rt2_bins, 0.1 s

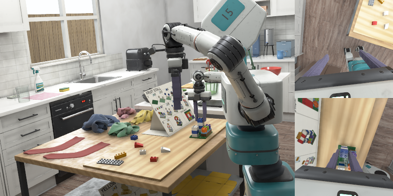R 237 -561 93, 0 -1 -100, -93 36 0, 37. L 326 181 371, 0 0 -100, 0 -100 0, 128. Base. Camera 260 1450 657, 14 -97 -20, -99 -12 -8

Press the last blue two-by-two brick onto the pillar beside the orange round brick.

0 128 128 136 128 128 128 165 128 128 128 128 128 128 0 128 128 128
